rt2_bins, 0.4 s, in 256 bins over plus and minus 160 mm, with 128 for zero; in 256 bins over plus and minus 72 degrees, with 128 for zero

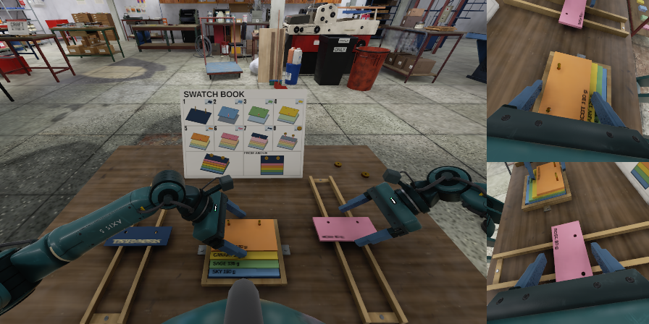R 389 -279 45, -1 72 -69, 100 1 0, 86. L 366 8 46, 0 -66 -75, -100 -1 1, 94. Base. Head 0 39. Camera 115 0 477, 77 0 -64, 0 -100 0

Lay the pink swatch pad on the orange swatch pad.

0 129 128 119 128 128 128 56 128 135 152 128 128 128 37 128 128 128 128 128
